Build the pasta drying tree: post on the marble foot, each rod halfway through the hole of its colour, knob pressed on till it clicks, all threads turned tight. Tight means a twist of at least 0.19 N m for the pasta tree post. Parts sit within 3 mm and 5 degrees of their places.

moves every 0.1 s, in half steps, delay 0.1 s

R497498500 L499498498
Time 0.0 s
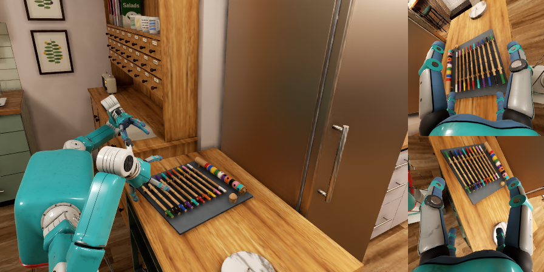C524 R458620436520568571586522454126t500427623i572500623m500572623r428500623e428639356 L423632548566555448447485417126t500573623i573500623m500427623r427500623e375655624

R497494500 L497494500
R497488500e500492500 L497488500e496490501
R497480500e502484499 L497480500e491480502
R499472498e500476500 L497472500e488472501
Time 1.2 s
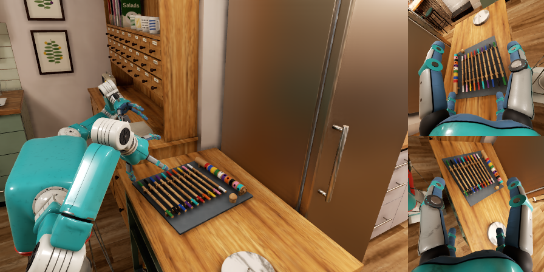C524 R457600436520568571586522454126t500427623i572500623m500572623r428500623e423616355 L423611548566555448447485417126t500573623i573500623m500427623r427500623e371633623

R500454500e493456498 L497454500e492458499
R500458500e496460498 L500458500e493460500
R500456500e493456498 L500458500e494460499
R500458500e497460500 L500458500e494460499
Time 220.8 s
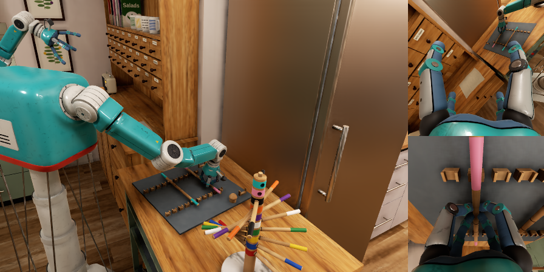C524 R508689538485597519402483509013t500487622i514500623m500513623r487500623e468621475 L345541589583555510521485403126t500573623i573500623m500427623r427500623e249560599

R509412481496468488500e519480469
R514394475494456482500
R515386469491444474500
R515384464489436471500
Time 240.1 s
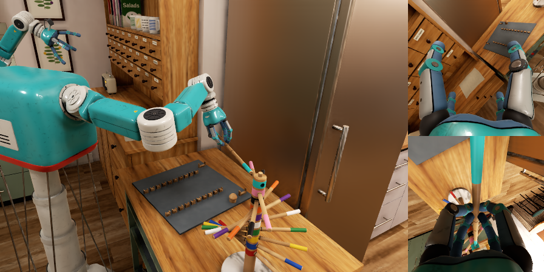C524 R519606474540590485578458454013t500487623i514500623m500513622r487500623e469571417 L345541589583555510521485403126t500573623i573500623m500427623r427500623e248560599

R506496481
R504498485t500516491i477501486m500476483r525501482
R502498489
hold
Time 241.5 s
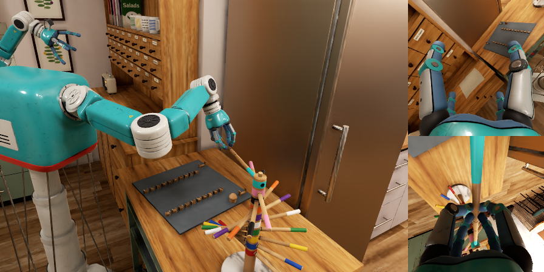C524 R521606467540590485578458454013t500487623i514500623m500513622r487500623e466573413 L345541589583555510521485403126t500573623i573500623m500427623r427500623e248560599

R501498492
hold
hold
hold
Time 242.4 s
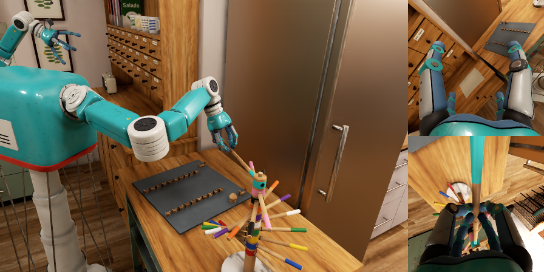C524 R523606462540590485578458454013t500487623i514500623m500513622r487500623e463575411 L345541589583555510521485403126t500573623i573500623m500427623r427500623e248560599

R520498436
R520498430
R522498429
R523498431
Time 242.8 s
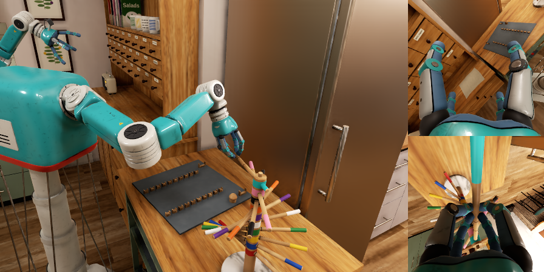C524 R527606448540591485578458454013t500487623i514500623m500513622r487500623e458577406 L345541589583555510521485403126t500573623i573500623m500427623r427500623e248560599

R523498431
R522498432i477501486m499475483r526501481
R521498437i477501486m499475483r526501481e486514491
R514498452i477501486m499475483r526501481e494520499
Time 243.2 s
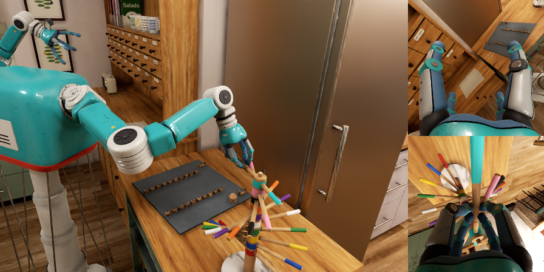C524 R532606434540591485578458454013t500487623i514500623m500513622r487500623e454579403 L345541589583555510521485403126t500573623i573500623m500427623r427500623e248560599

R509498468i477501486m499475483r526501481e496520501
R504498485i477501486m499475483r526501481
Ri477501486m499475483r526501481
Ri477501486m499475483r526501481
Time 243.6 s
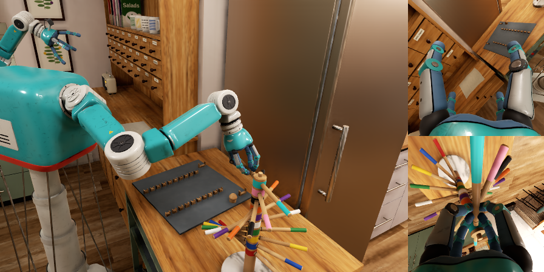C524 R534606428540590485578458454013t500487623i514500623m500513622r487500623e453582403 L345541589583555510521485403126t500573623i573500623m500427623r427500623e248560599

Ri477501486m499475483r526501481
Ri477501486m499475483r526501481
Ri477501486m499475483r526501481
Ri477501486m499475483r526501481
Ri477502486m499475483r526501481
Rt500515491i477502486m499475483r526501481
R502498493i477502486m499475483r526501481
R503498488i477502486r526501480
R504498485i477502486r526501480
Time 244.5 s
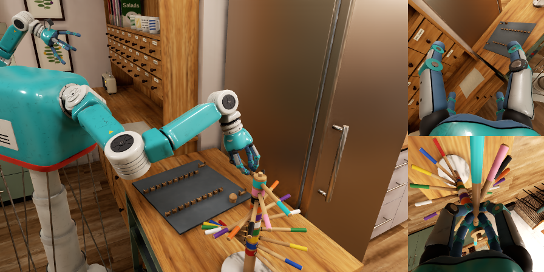C524 R534606427540590484578458454013t500487623i514500623m500513622r487500623e453581403 L345541589583555510521485403126t500573623i573500623m500427623r427500623e248560599

R505498486i477502486r526501480
R503498490i477502486r526501480
Ri477502486r526501480
Ri477502486m499475482r526502480
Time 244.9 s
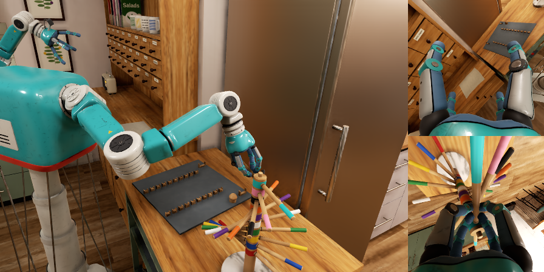C524 R535606425540590485578458454013t500487623i514500623m500513622r487500623e453581402 L345541589583555510521485403126t500573623i573500623m500427623r427500623e248560599

Ri477502486m499475482r526502480
Rt500512494i482501490m499480488r521501486
Rt500504498i494500497m500493496r508500496
Rt500499500i501500500m500501500r499500500
Rt500498500i502500500m500502500r498500500
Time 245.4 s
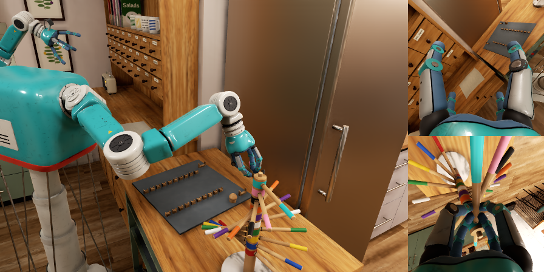C524 R535606425540590484578458454015t500485623i515500623m500514622r486500623e453581402 L345541589583555510521485403126t500573623i573500623m500427623r427500623e248560599

Rt500497500i503500500m500504500r496500500
Rt500496499i503500499m500505500r495500500
Rt500490499i510500499m500512500r489500500
Rm500509501
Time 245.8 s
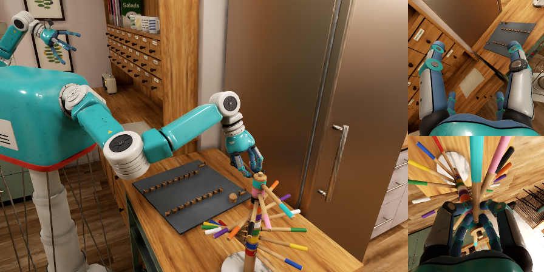C524 R535606425540590484578458454025t500480623i519500623m500519622r481500623e453581402 L345541589583555510521485403126t500573623i573500623m500427623r427500623e248560599

Rt500494500i507500500
hold
hold
hold
R497490500t500491501i509500501m500510500r491500501
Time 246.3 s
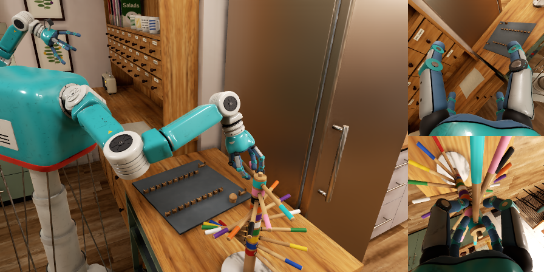C524 R535606425540590484578458454038t500474623i526500623m500525623r474500623e453581402 L345541589583555510521485403126t500573623i573500623m500427623r427500623e248560599

R492482503r491500500
R485474516i508500500
R478468534502500499500t500497500
R470466557504498499500
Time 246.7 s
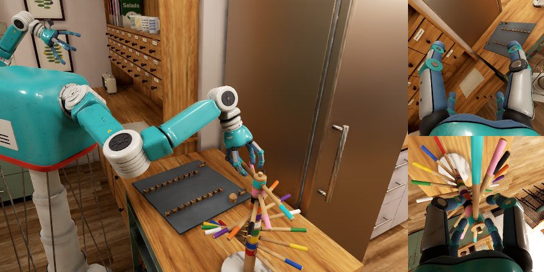C524 R533602427540590485578458454055t500466624i533500623m500534623r466500623e453580402 L345541589583555510521485403126t500573623i573500623m500427623r427500623e248560599

R464466579507498500500
R465474598510502497500
R468484608515506496500e533508531
R475500611520514497500e536510535
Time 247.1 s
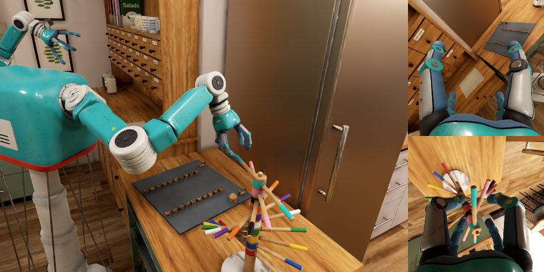C524 R525596449542590491577460450056t500465623i535500623m500535623r465500623e458580406 L345541589583555510521485403126t500573623i573500623m500427623r427500623e248560599

R482514613526522498500e533488531
R493534608527530500500e533482531
R499550600527534503500e535492537
R508568591525536507500
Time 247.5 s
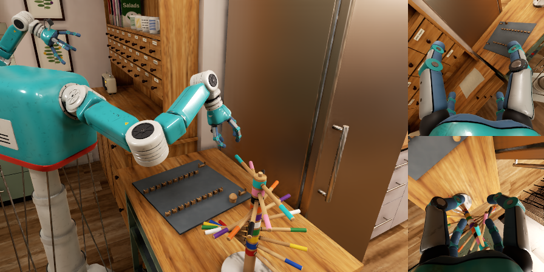C524 R523603473542591500564471429056t500465623i535500623m500535623r465500623e466577414 L344541589583555510521485403126t500573623i573500623m500427623r427500623e248560599

R516578585520536510500
R520586577515536514500
R522590573513534518500e542500566
R524592567510532520500e540516575
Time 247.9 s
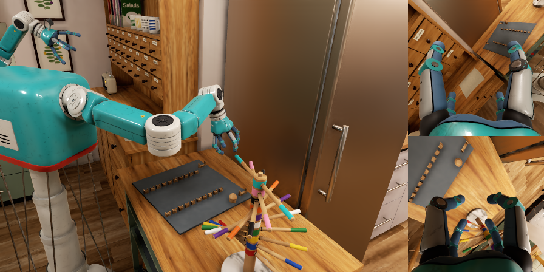C524 R526622490532595500544485412056t500465623i535500623m500535623r465500623e475576427 L345541589583555510522485403126t500573623i573500623m500427623r427500623e248560599

R528592561509532523500e534534577
R531594559508532524500e529564590
R530598557505530526500e520578597
R526598555503524525500e512576603
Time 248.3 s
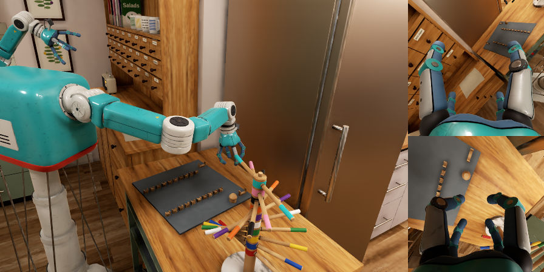C524 R532641502517598499526494404056t500465623i535500623m500535623r465500623e480584440 L345541589583555510522485403126t500573623i573500623m500427623r427500623e248560599

R524590549504520522500
R517576537503516518500
R512560523501512512500
R504538509
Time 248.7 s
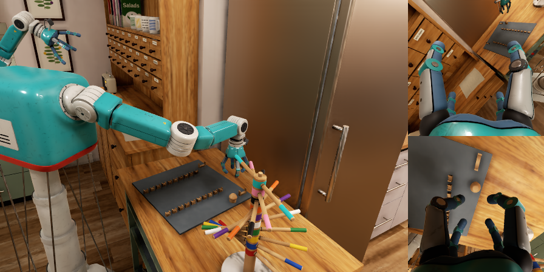C524 R536661512500600499511499401056t500465623i535500623m500535623r465500623e482598465 L345541589583555510522485403126t500573623i573500623m500427623r427500623e248560599

R501520502
R500508497
hold
R500498497500502500500
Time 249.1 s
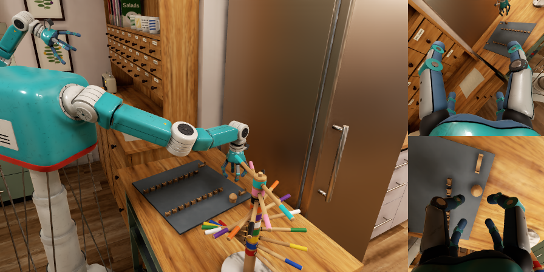C524 R536664513501600499511499401056t500465623i535500623m500535623r465500623e481599467 L345541589583555510521485403126t500573623i573500623m500427623r427500623e248560599

hold
R500496500
hold
R499506498e503500498 L499506498e500508500
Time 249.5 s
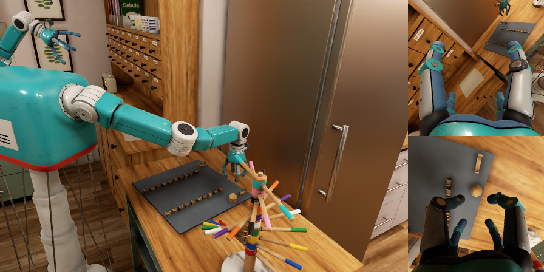C524 R537664513500600499510499401056t500465623i535500623m500535623r465500623e481599467 L345541589583555510521485403126t500573623i573500623m500427623r427500623e248560599

R499520498e508504494 L499520498e500524500
R500536500e509514496 L499536498e499538498
R500548500e509524498 L499546498e497548500
R500552500e506528501 L499552498e496552498
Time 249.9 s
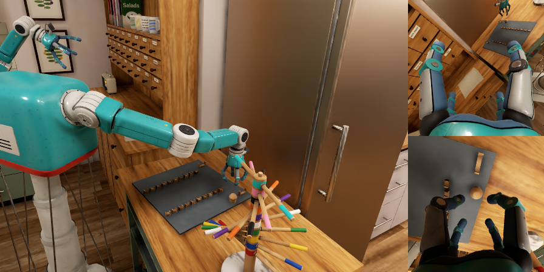C524 R537672513500600499510499401056t500465623i535500623m500535623r465500623e483602467 L345549589583555510521485403126t500573623i573500623m500427623r427500623e248568599

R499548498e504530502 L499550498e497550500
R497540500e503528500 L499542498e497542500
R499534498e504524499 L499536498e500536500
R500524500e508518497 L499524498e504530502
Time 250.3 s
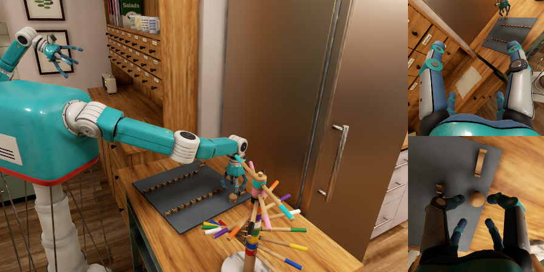C524 R536681513500600499510499401056t500465623i535500623m500535623r465500623e484607467 L345558589583555510521485403126t500573623i573500623m500427623r427500623e248576599

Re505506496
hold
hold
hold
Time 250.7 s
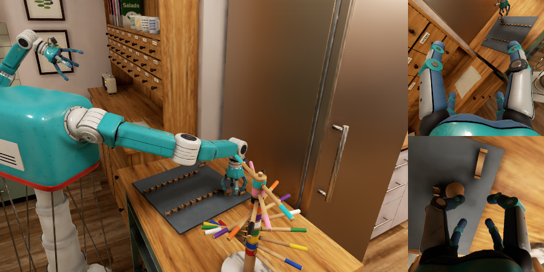C524 R537683513501600499510499401056t500465623i535500623m500535623r465500623e485609466 L345560589583555510521485403126t500573623i573500623m500427623r427500623e248579599

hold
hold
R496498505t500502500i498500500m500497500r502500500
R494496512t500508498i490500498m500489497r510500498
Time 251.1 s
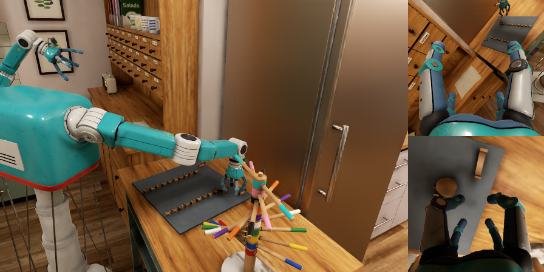C524 R536683513501600499510499401056t500465623i535500623m500535623r465500623e485609467 L345561589583555510521485403126t500573623i573500623m500427623r427500623e248579599

R489496523500498500500t500504499i496500499m500495499r504500499
R484498532t500499500i500500501m500501500r500500501
R482498536501496502500t500497501i504500501
R484500532501494502500i503500501r497500501
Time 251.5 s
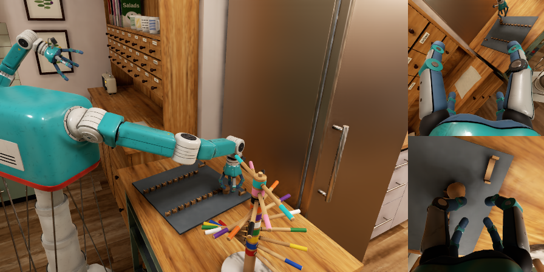C524 R533683520500600499512499401050t500468623i531500623m500531623r469500623e484610470 L345561589583555510521485403126t500573623i573500623m500427623r427500623e248579599

R489500526503494500500
R490500517503494500500
R496500508500496500500
R498498501
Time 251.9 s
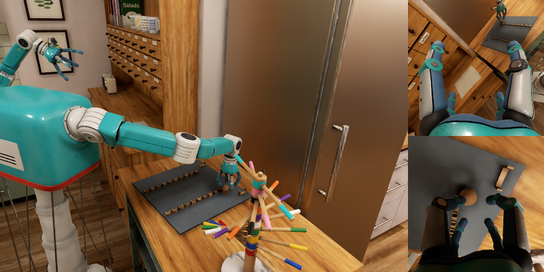C524 R532684524500600501516501401052t500467623i532500623m500533623r467500623e484610472 L345561589583555510521485403126t500573623i573500623m500427623r427500623e248579599

hold
hold
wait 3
R498498501500496500500
R498498504500490500500
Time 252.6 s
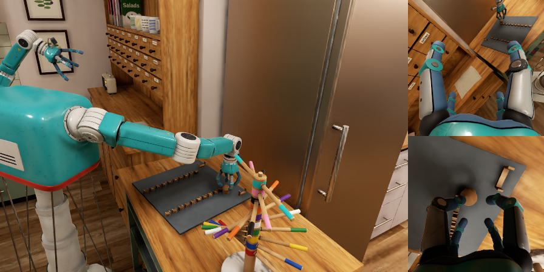C524 R532684524500600500516500401052t500467623i532500623m500533623r467500623e484610472 L345561589583555510521485403126t500573623i573500623m500427623r427500623e248579599

R498500507500482500500
R497500510500476500500
R497500512500472500500
R497500512502474499500
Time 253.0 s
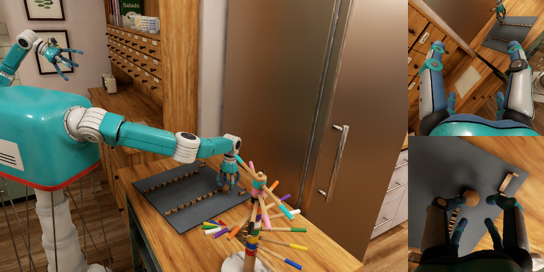C524 R531684526500600500531500405052t500467623i532500623m500533623r467500623e484611475 L345561589583555510521485403126t500573623i573500623m500427623r427500623e248579599

R497500510502480499500
R499498506500486500500
R498498501500492500500
hold
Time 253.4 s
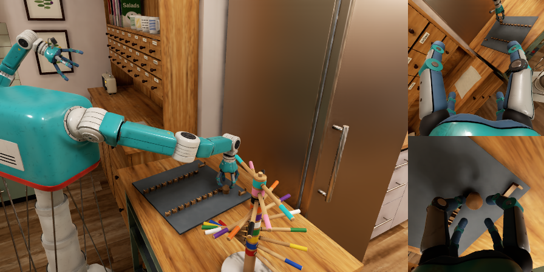C524 R531685528500600500543500410052t500467623i532500623m500533623r467500623e484611476 L345561589583555510521485403126t500573623i573500623m500427623r427500623e248579599

R499498498
L500498497
hold
hold
L499498498
